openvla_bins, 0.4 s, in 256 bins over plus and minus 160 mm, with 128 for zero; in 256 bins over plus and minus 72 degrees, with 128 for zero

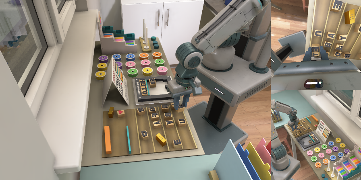R 177 59 802, 2 76 65, -94 23 -24, 27. Base. Camera 633, -2 -76 -65

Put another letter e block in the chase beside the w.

111 106 147 127 79 86 44 128 128 128
